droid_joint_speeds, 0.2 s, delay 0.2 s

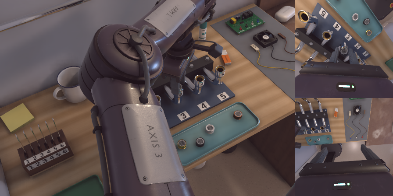R joints -26 145 28 87 -80 48 118, 501 -356 1177, 0 0 -100, 0 -100 0, 110. L joints 100 -10 -116 53 -73 24 12, 556 -58 935, 0 0 -100, -61 79 0, 32. Torso joints 740. Camera 87 242 1573, 57 -25 -78, -47 -88 -6

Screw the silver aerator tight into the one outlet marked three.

[0.00, 0.01, 0.00, -0.01, 0.00, 0.01, -0.01, 0.00, 0.01, 0.01, -0.01, 0.03, 0.02, 0.00, 2.18, 0.71, -0.003]
